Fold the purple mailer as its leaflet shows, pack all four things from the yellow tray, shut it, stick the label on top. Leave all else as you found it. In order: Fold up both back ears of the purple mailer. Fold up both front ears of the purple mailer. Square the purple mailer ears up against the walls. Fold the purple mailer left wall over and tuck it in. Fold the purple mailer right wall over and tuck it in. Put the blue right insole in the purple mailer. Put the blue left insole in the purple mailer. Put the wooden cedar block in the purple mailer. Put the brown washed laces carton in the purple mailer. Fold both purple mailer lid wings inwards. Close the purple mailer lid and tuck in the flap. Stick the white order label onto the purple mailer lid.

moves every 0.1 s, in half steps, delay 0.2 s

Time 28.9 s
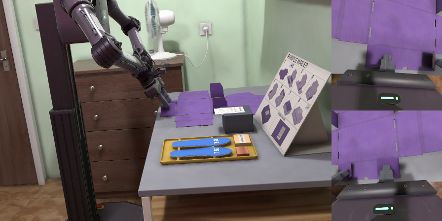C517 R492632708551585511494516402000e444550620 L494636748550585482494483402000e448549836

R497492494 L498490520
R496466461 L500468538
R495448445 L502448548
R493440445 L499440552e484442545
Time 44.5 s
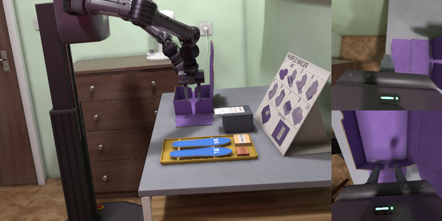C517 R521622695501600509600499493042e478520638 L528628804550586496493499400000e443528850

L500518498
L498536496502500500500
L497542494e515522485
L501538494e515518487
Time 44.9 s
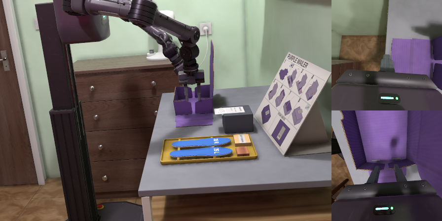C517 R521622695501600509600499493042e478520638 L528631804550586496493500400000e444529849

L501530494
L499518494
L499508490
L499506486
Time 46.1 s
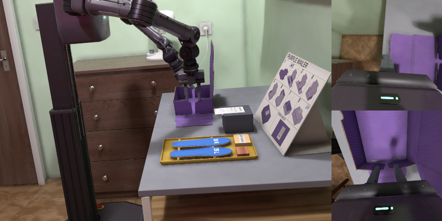C517 R521622695501600509600499493042e478520637 L527635801550586498494502400000e446533847

L499468466
L499470464
L498478458
L498486452
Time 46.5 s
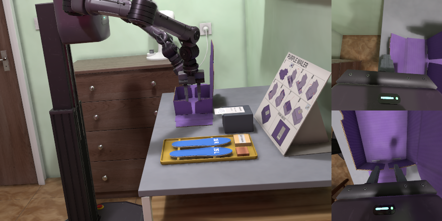C517 R521622695501600509600499493042e478520637 L527628798550587499494502400000e446531848

L497490444
L498494440
L497484447
L498468456498500500511e519500488
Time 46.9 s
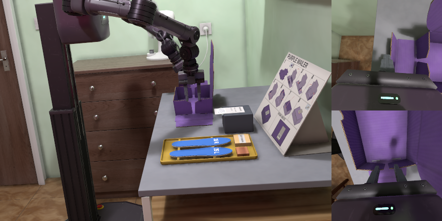C517 R521622695501600509600499493042e478520638 L526624789550586498494501400000e448531847

L498460460
L498460458500500500533
L496466451
L497474449500500500535
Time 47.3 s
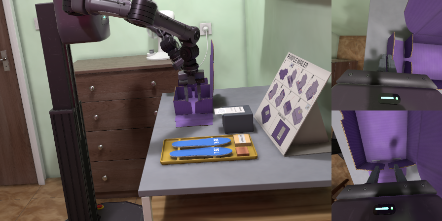C517 R521622695501600509600499493042e478520637 L526617780550586497494501400012e451532845

L497486445
L497498444500500500513
L497510445
L496516451
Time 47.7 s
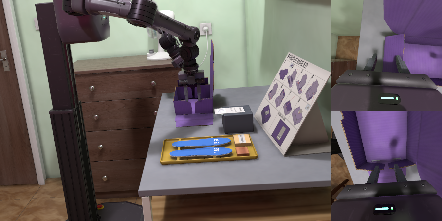C517 R521622695501600509600499493042e478520638 L525613769550587497494501400059e456536840

L497512472
hold
hold
R496522496 L498510500486500501500
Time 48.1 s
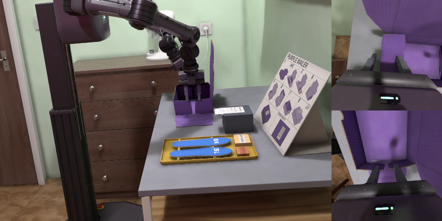C517 R521622695501600509600499493042e478520638 L525615761550586497494501400059e460541834

R496524496500500502497 L498514498472500503500e473482534
L500514500466502503500e471478533
R494526495 L500512498466502503500
L500512496472500501500
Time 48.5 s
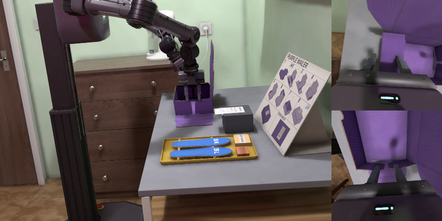C517 R521623695501600509600499493042e478520638 L524617761549586485494486401060e457539838

L501510490478500502500
L500508482488500501500
L498510476496500500500
L498514476
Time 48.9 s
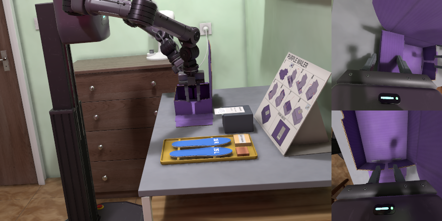C517 R521623695501600509600499493036e478520638 L524619760548582468494467406060e451537842

L500516482
L501520492504500500500
L500526498506500501489
L500528504514500499500
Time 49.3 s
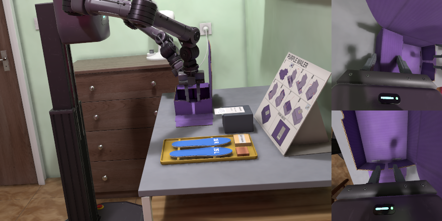C517 R521623695501600509600499493036e478520638 L524622756548581468494466406060e452539840

L499526506520500498479
L501524508526500498500
L501526506528502499490
L501530506532500499490
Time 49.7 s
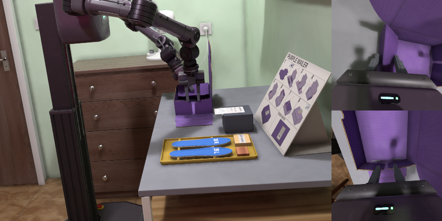C517 R521623695501600509600499493036e478520638 L524628757549584478494477403039e454542837

L501526506530498499490e527516466
L501520508518500500500
R496522498 L501516508506500501490
L501512510
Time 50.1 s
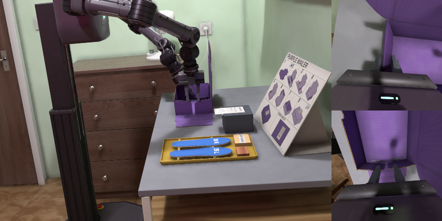C517 R521623695501600509600499493036e478520638 L525632759551586496494499400025e459546831

L499510508
L499510508502500502491
hold
L500506502
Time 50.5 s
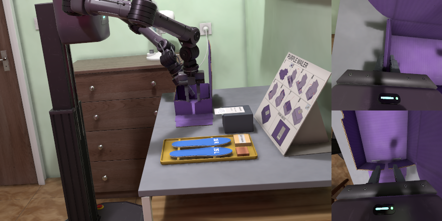C517 R521623695501600509600499493037e478520638 L525633760551586497494500400014e459546831

L500506502500500500496
L500510502500500500496
L500518500
L500526500
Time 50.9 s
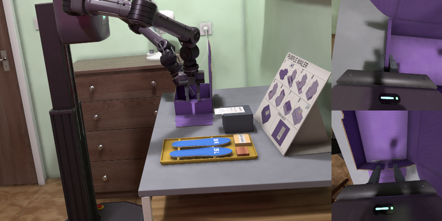C517 R521623695501600509600499493036e478520638 L525633760551586497494500400011e459546831

L498534500
L498536500
L498538500
L498540500
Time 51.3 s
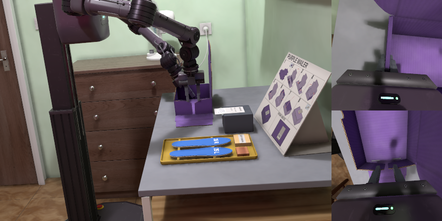C517 R521623695501600509600499493036e478520638 L525636761551586497494500400010e459546830

hold
hold
hold
R496508498500500502505
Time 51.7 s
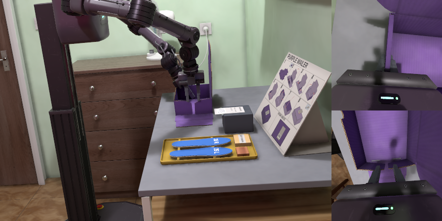C517 R521623695502600509600499493037e478520638 L525637761549587497494500400010e459547829

R496492498
R496480496502502502500
R497470494504508500497
R493468485508518499500
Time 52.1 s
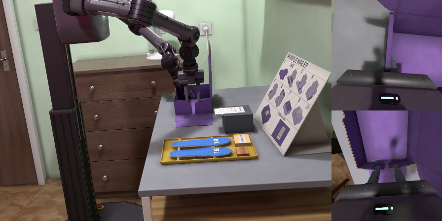C517 R520622694501600509600500493039e478520638 L525637761549587497494500400010e459547830

R490470477512526497489 L500530500500500496496
R488474473514530497500e461492442 L502526498
R488480473512532497485e463490448 L502520498
R492490475511532495500 L502514498
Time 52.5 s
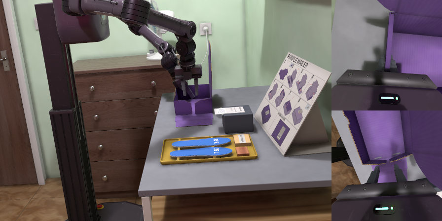C517 R518615690505599516597499477039e473518629 L525637761549587498494501400010e459547830

R494496475509532495497 L502510498
R494500475507532495500 L502508498
R494502475505534492497
R494504473505534492500
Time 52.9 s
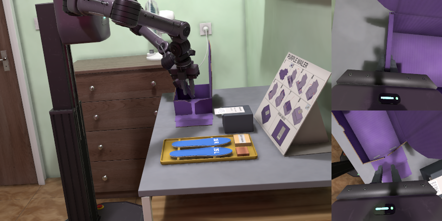C517 R517612684513597521589498454024e464517618 L525637761548587498494501400009e459547830

R496506474505534492497
R496506476505534492500
R496506476505532492497
R496504474505532492500
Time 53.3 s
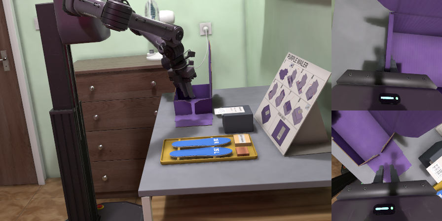C517 R516613679524595519573496432018e457519612 L525637761548588497493501400009e459547830

R496504474505534492497
R494506475505534492500
R494506473505534492500
R496504474505534492500e481498488
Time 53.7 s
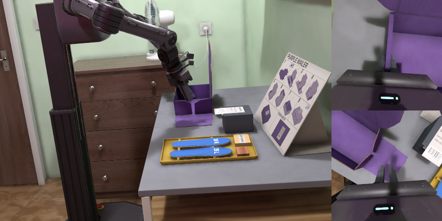C517 R515614673534593515553495415012e450520608 L525637760548588497493501400009e459547830

R496504474505532492496
R496504474505532492500
R494504473505534492500
R494504473505534492500
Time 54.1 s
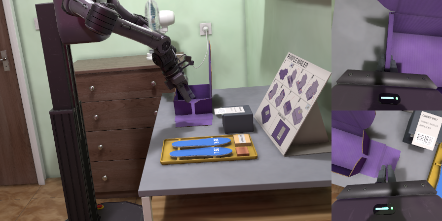C517 R514615667542590509529496404005e445520605 L525637760548588497493501400009e459547830

R494506473505532492494
R499514472505530492500
R505526468503524494500 L502508500
R517548463502514496500
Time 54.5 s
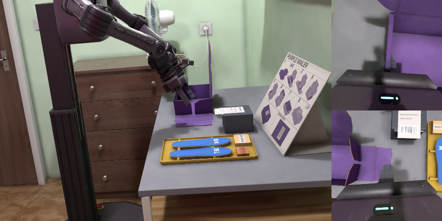C517 R514617661549587501503499400000e441521603 L525637760548588497493501400009e459547830

R524562462502506498500
R516542475e513510509
R505514492
hold
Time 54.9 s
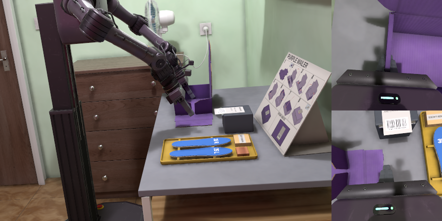C517 R517628652550586497493501400000e440525604 L525637760548588497493501400009e459547830

hold
hold
hold
R500498502
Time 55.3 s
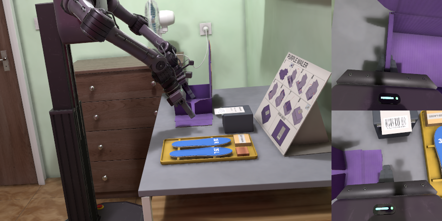C517 R517628652550586497493501400000e441525604 L525637760548588497493501400009e459547830

R500496502
hold
hold
hold
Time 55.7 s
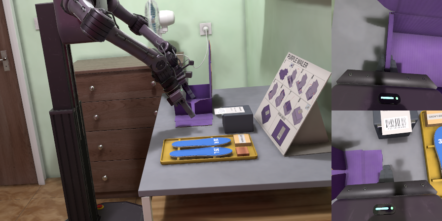C517 R518628652550586497493501400000e441525604 L525637760548588497493501400009e459547830

R498518504
R495536506498502502500
R493542505
R496540504
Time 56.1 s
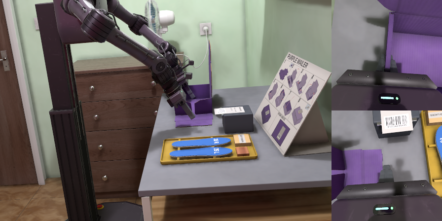C517 R517631653550586497493500400000e441525605 L525637760548588497493501400009e459547830

R496530504
R497518506
R499508508
R499502512
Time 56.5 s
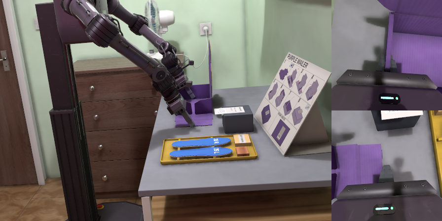C517 R517638654550587496493500400000e444530607 L525637760548588497493501400009e459547830

R501502514
R501500516
R501492516
R501480514
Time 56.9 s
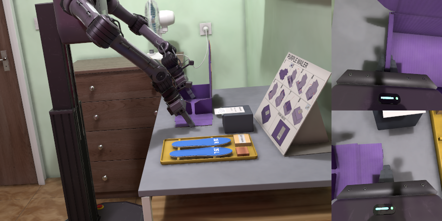C517 R517639655550587495492499400000e445531608 L525637760548588497493501400009e459547830

R501470516
R500466520e504486496
R500464524
R500466526
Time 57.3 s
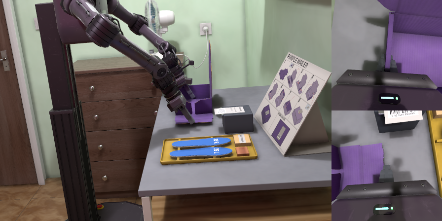C517 R517634655550587495492499400000e444530607 L525637760548588497493501400009e459547830

R501468530
R501470536
R500478542
R502486544
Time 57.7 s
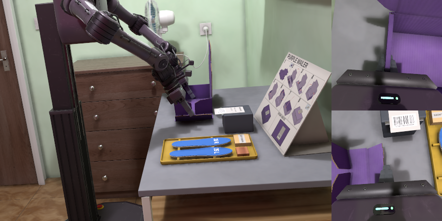C517 R517627659550587495492499400000e445527607 L525637761548588497493501400009e459547830

R501490552
R503492558
R503482553e528506521
R502468544500500500511e527498515
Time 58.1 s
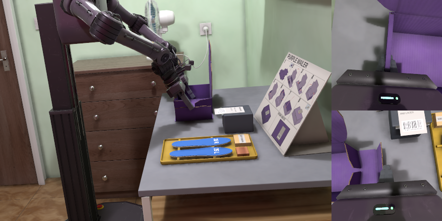C517 R518623667550587495492499400000e448528609 L525637761548588498494501400009e459547830

R502462540
R502462540500500500533
R504466545
R504474549500500500540
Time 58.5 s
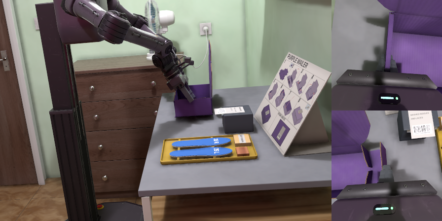C517 R518617677550587495492499400006e453529613 L525637761548588497494501400009e459547830

R503486553
R503498555500500500518
R503510553e532516541
R504516547e527516537
